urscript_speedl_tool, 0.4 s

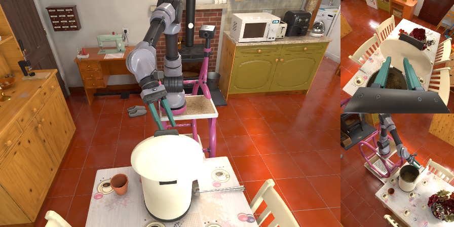R -19 443 535, 38 66 -65, -85 -2 -52, 35. Camera 1793, -1 59 81, 100 2 0

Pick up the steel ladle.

speedl(in_tool([-0.133, -0.163, 0.063, 0.15, -0.27, -0.35]), a=5)
rq_move(142)
